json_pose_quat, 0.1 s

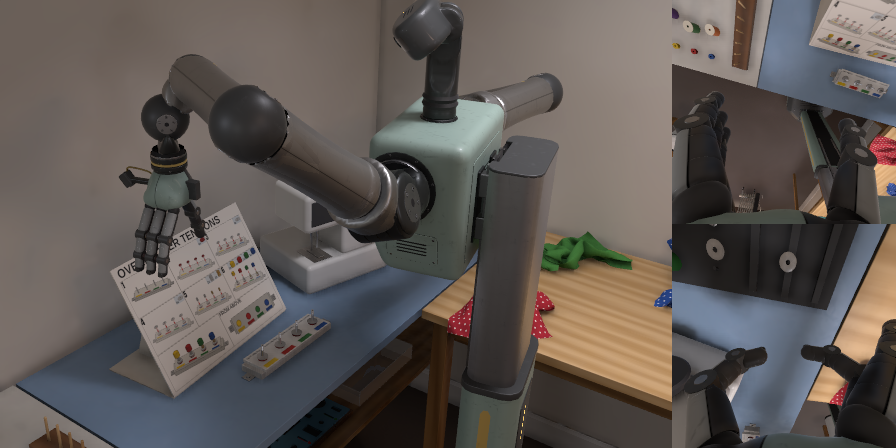R 211 -610 117, 1 1 -100, -100 -5 -1, 35, tips 0 -27 129, 23 102 129, 0 26 130, -23 102 129. L 410 338 428, 0 0 -100, 0 -100 0, 126, tips 0 76 145, 23 -74 147, 0 -74 147, -23 -74 147. Base. Camera -312 1330 1047, 35 -83 -43, -92 -40 2
{"right": {"position": [0.211, -0.610, 0.117], "rotation": [0.004, -0.726, 0.688, 0.000], "gripper": 0.035, "thumb": [0.000, -0.027, 0.129], "index": [0.023, 0.102, 0.129], "middle": [0.000, 0.026, 0.130], "ring": [-0.023, 0.102, 0.129]}, "left": {"position": [0.410, 0.338, 0.428], "rotation": [0.000, -1.000, 0.000, 0.001], "gripper": 0.126, "thumb": [0.000, 0.076, 0.145], "index": [0.023, -0.074, 0.147], "middle": [0.000, -0.074, 0.147], "ring": [-0.023, -0.074, 0.147]}, "base": [0.000, 0.000, 0.000]}

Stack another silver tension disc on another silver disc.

{"right": {"position": [0.205, -0.666, 0.094], "rotation": [0.000, -0.717, 0.697, -0.002], "index": [0.023, 0.102, 0.130]}}
